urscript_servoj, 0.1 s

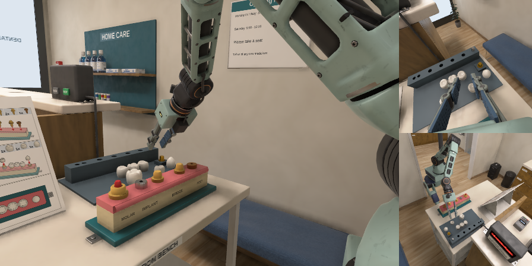R joints -11 39 -50 107 100 27 94, 633 -295 121, 65 -28 -71, -39 -92 0, 33. Torso joints 347. Camera 130 314 315, 49 -85 -20, -86 -50 4
servoj([-0.1863, 0.6785, -0.8775, 1.8601, 1.7482, 0.4665, 1.6401])
rq_move(194)
set_torso([0.347])

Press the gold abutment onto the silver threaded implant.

servoj([-0.0667, 0.7910, -0.8569, 1.7028, 1.7186, 0.5230, 1.7091])
